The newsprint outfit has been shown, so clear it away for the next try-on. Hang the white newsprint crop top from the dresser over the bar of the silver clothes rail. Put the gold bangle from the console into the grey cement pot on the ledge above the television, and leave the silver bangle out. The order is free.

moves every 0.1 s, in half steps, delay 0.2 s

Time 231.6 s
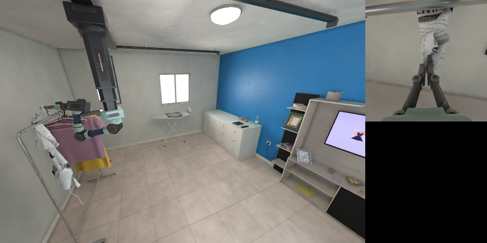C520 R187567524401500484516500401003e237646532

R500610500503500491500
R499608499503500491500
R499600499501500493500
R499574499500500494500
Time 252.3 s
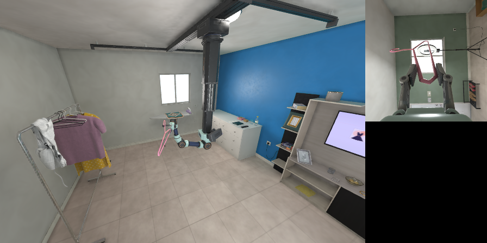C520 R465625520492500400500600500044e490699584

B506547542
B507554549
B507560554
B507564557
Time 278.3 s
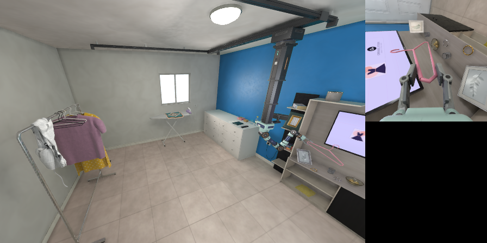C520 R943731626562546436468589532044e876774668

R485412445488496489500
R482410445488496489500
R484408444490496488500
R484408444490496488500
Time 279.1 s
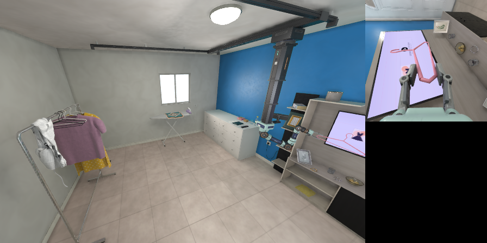C520 R936691601572526436481597517044e882751644

R476402470490498490500
R477402478491498489500
R472396483491500489500
R475396485493500490500
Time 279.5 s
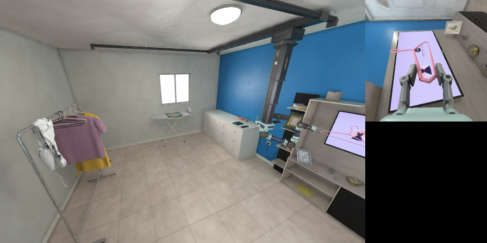C520 R931670594575517436487599510044e882736635

R474398487493500490500
R474400487493500490500
R474398487491500489500
R474402487491500489500
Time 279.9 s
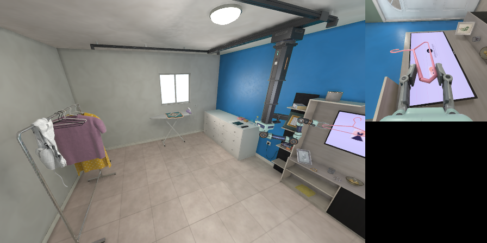C520 R926647591576509436493600506044e880718629

R476408488491500492500
R481430491493500493500
R488454495
R494478497498500496500
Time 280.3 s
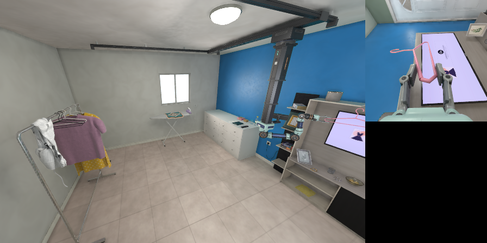C520 R921628589576502435498600501044e876703626

R499492499
hold
hold
B499500499
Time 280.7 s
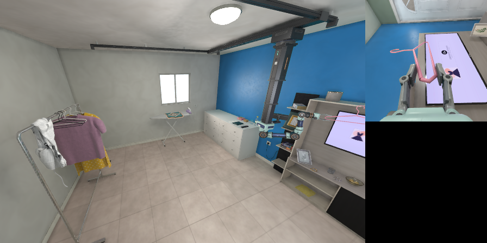C520 R920625588576500435500600500044e876701626

B493500495
B483500486
B471500476
B460501467
B450501459
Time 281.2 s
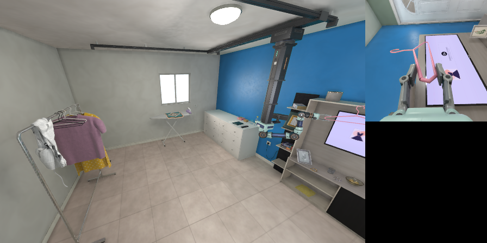C520 R913625584574500433500600500044e867701622

B443502453
B439502450
B436502447
B437503447
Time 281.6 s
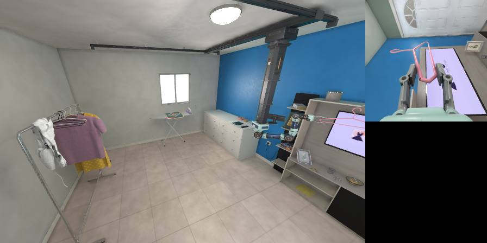C520 R877625568565500424500600500044e834701611

B438503449
B444502454
B451501459
B460501466
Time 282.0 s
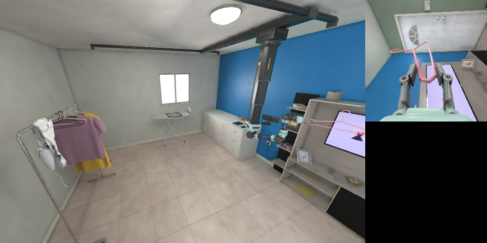C520 R831625555553500415500600500044e796701604

B470501474
B483500485
B493500494
B493497494
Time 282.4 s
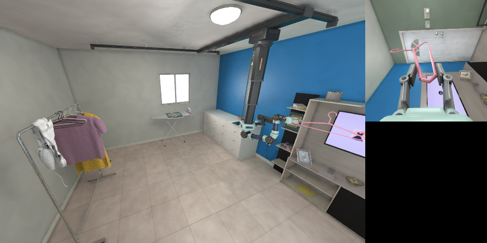C520 R802625551544500410500600500044e776701603

B485493487
B472488476
B461484466
B453481459
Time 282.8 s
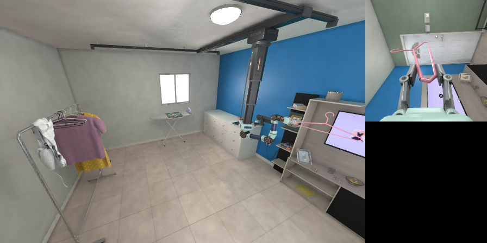C520 R794625548541500409500600500044e766701600

B448479455
B443477451
B441476448
B440476447
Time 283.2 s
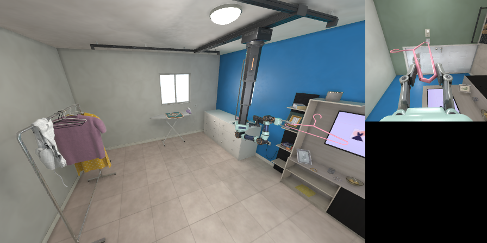C520 R753625538529500404500600500044e731701593

B443478450
B447479454
B453481458
B463485467
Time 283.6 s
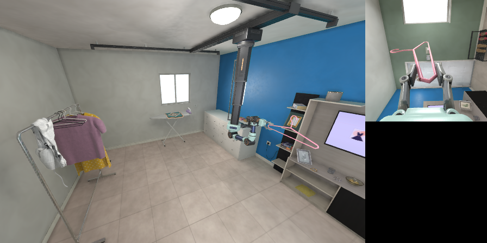C520 R703625534514500401500600500044e690701592

B472489475
B483493485
B493496493
B495495494
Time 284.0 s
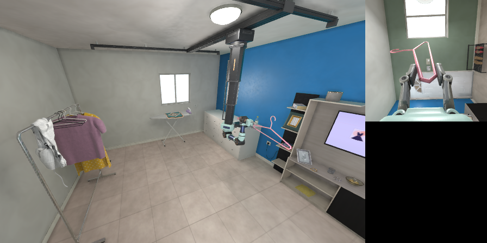C520 R673625535504500400500600500044e669701593

B490488487
B481478477
B473470468
B466464460
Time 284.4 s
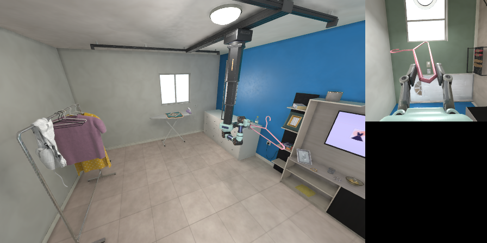C520 R663625534501500400500600500044e659701592

B461459453
B458455450
B456453448
B455453447
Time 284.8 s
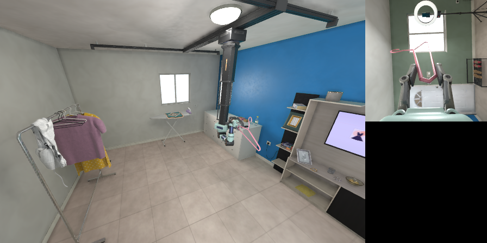C520 R622625532488500401500600500044e624701589

B458456450
B462460454
B467465460
B473471467
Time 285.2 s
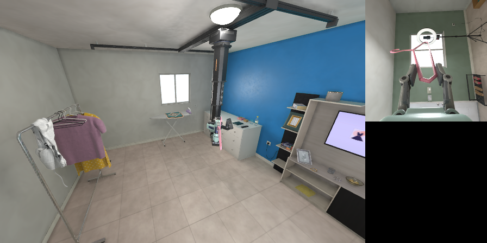C520 R571625536473500404500600500044e583701593

B480478476
B487486485
R503500500 B495494493
B498494493
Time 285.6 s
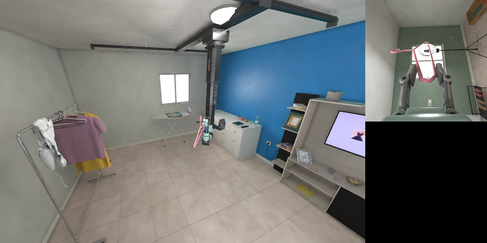C520 R543625542464500407500600500044e563701597

B495484486
B491471476
B486460466
B483452459
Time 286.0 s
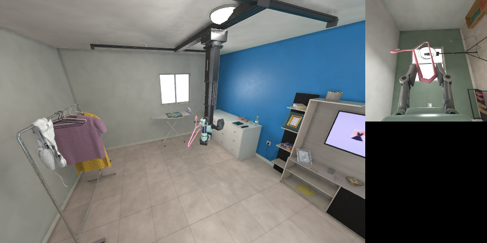C520 R533625543461500408500600500044e552701597

B480446453
B478442450
B477439447
B478441448
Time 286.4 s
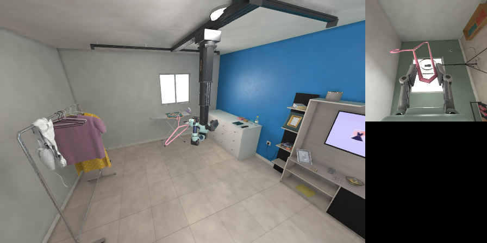C520 R493625549449500414500600500044e517701600

B478443449
B480447453
B484455461
B487464469
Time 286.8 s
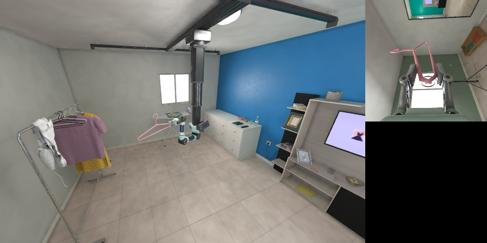C520 R445625562436500423500600500044e479701608

B491474477
B494484486
B498493494
B501492493
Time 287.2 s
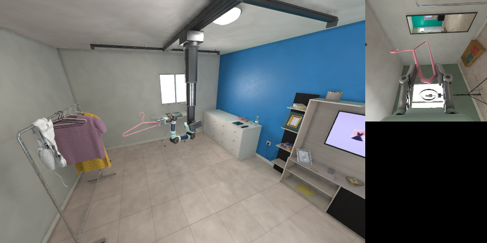C520 R420625573430500429500600500044e461701615

B503482485
B503469474
B503457465
B504448457
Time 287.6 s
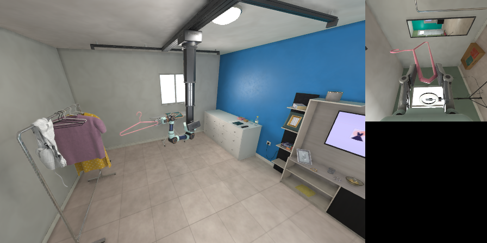C520 R412625576427500432500600500044e451701616

B504443452
B504438449
B504436448
B504437448
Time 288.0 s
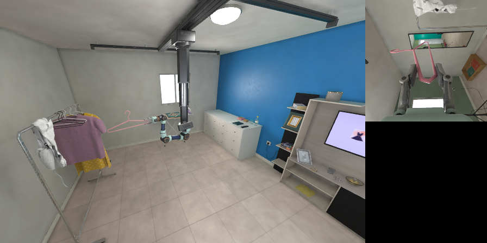C520 R375625588418500442500600500044e418701623

B503440449
B503445453
B503453460
B503462468
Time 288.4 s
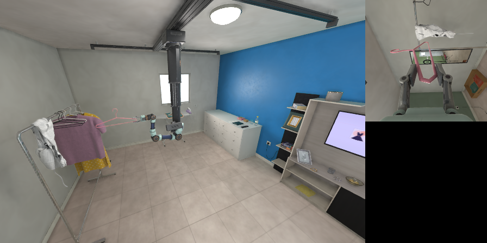C520 R335625608410500456500600500044e384701636

B502473477
B502484487
B502494496
B504495500
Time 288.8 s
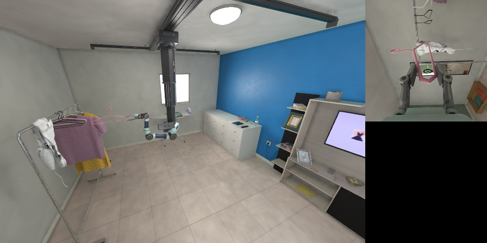C520 R314625623407500464500600500044e368701644

B509489501
B516480500
B522472500
B527465500
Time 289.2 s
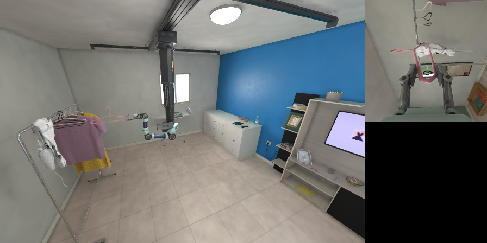C520 R310625621407500464500600500044e363701641

B531460500
B534456500
B538451500
B539450500
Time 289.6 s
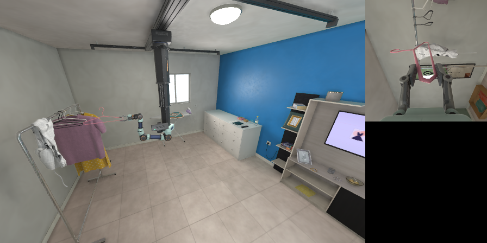C520 R292625614407500464500600500044e342701634

B541447500
B542446500
B542446500
B541448500
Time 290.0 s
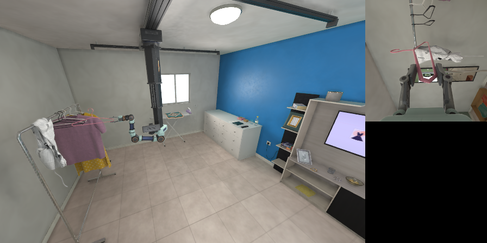C520 R265625604407500464500600500044e315701624

B538451500
B537453500
B532458500
B528464500
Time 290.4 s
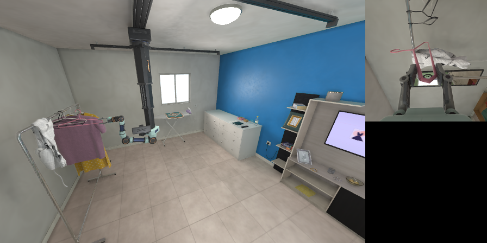C520 R237625594407500464500600500044e288701614

B525469500
B520475500
B513482500
B507490500
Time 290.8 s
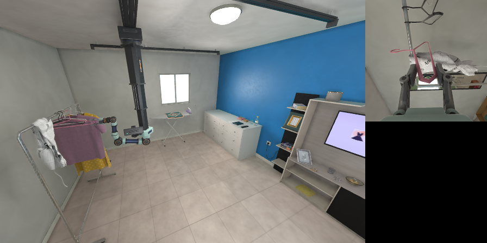C520 R219625587407500464500600500044e272701608

hold
hold
hold
hold
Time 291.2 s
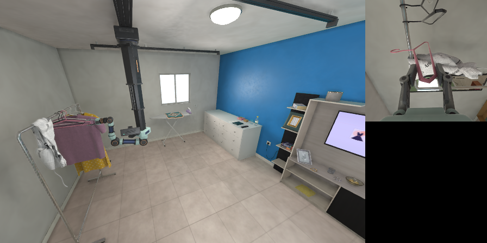C520 R214625586407500464500600500044e269701607

hold
R481500512
R457500526
R438500538500502503500
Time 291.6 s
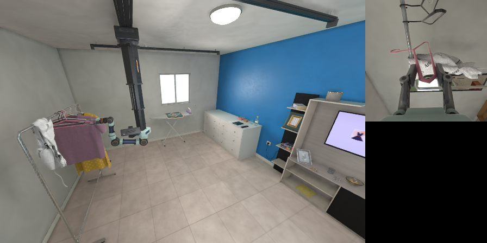C520 R214625586407500464500600500044e268701608

R426500541
R430500522
R438500499499502501500
R451502488
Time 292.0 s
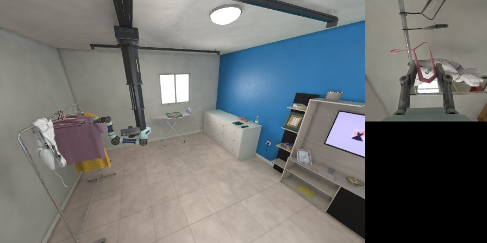C520 R200625594406500465500600501044e265700618

R461502486
R468504487
R471504487
R471504487
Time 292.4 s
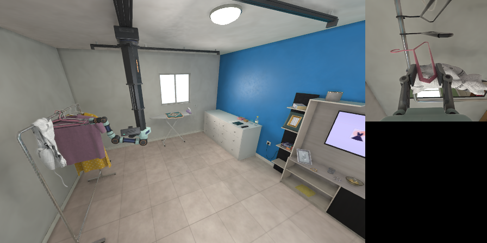C520 R189626591406500465500600500044e265699617

R468508487
R473514488
R478520491
R480526492
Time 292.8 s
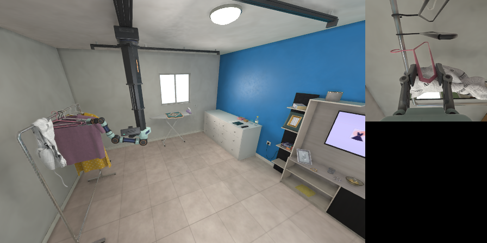C520 R183627588406500465500600500044e266698617

R483528492
R493526496
R503522500
R504512501
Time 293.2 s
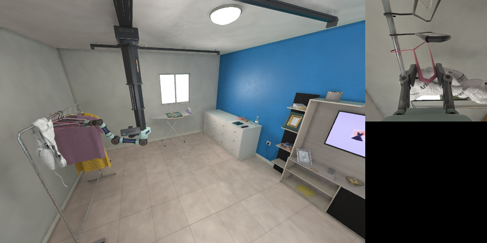C520 R179633587406500465499600500044e265703616

hold
hold
hold
R500500500500500500523
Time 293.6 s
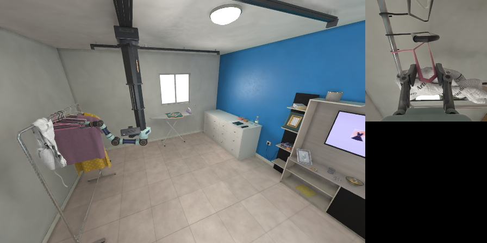C520 R179635587406500465500600500044e265705616

hold
hold
hold
hold
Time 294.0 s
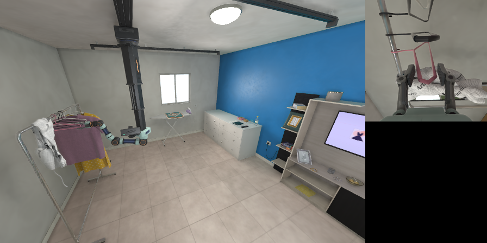C520 R179635587406500465500600500064e265705616

hold
hold
hold
R503500503
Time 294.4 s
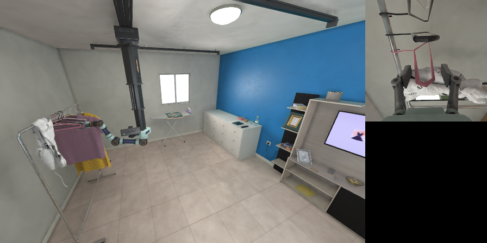C520 R179635587406500465500600500067e265705616

R522500509
R542500517
R555500521
R559504522
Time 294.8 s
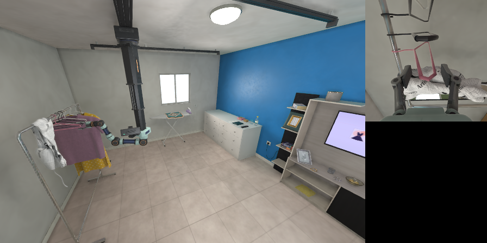C520 R184635589406499465499600500067e264707616

R556520522498502496500
R550540519495502490500
R539568511492504485500
R527596506489506482500
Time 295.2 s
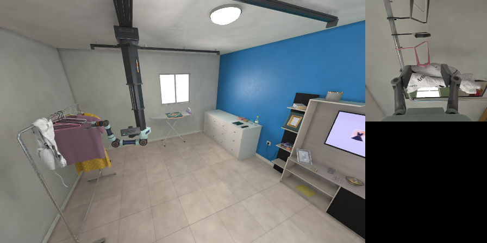C520 R196640593406501466502600498067e263714617

R521610503487506479500
R517610502486506476464
R510606501485510475500
R506604500482514472500
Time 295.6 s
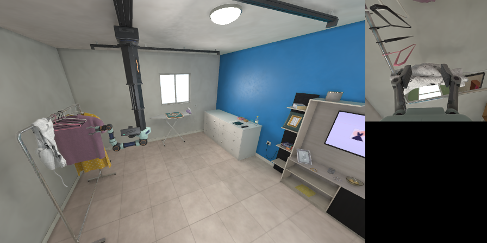C520 R202662595405512470516598488067e265731615

R501600499479514470500
R497596500478514468500
R496592502479514470500
R497592500479516472500
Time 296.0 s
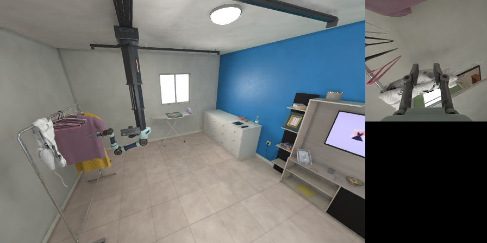C520 R202683595407527476533590471031e268743613

R499590499479514472500
R499592499479514470500
R497590500481514471500
R499592499478514471500
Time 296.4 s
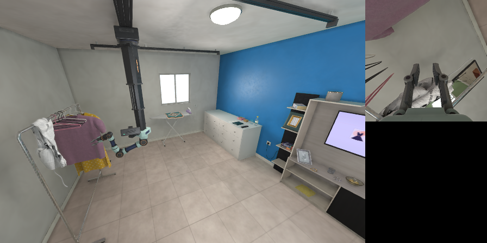C520 R202704595412543480547575453031e272753613

R500592500478514471500
R500590500479514472500
R499590499479514472500
R499590499481514471500
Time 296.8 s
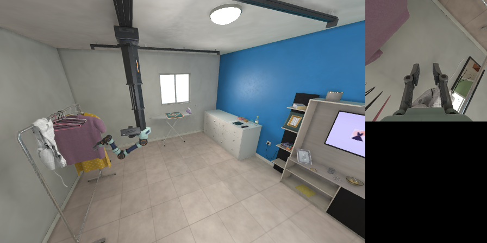C520 R202724594420557481554555436031e275762615

R497592500481516471500
R497590500482516472500
R496594499486518471500
R494592497490520469500
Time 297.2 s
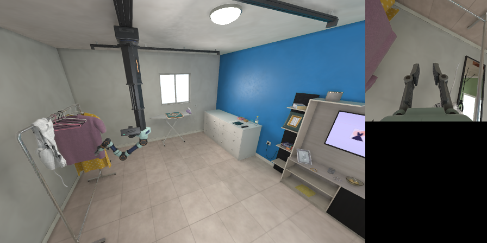C520 R201744594432570481555532423031e279769618

R493590496493522469500
R494588497495522470500
R494590497496522469500
R494590497496522469500
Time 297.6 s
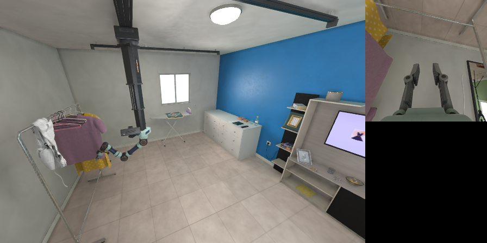C520 R200764594447583486547515413031e281771618

R493584496496520472500
R494578497496520475500
R496560499496516480500
R497540500497510486500
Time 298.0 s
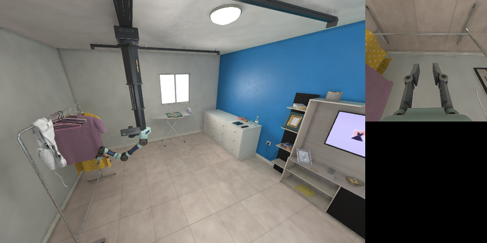C520 R198784593465593490534503406031e280771618

R499520501
hold
R500500500500500500500
hold
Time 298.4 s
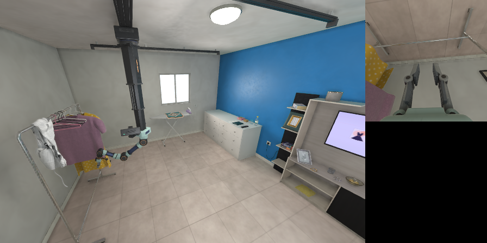C520 R198789593470595491530500405031e279770619

hold
B500501500
B499506504
B497516512
B494527521
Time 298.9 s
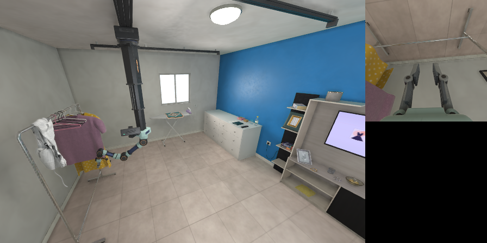C520 R198789592470595491530500405031e280770618

B492537528
B491547535
B489555541
B487559545
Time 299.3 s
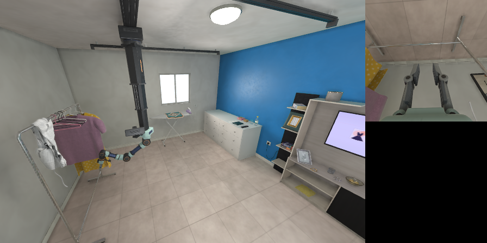C520 R218789579471595488538500407031e298770611

B486562547
B486564549
B487562548
R497498500 B487560546
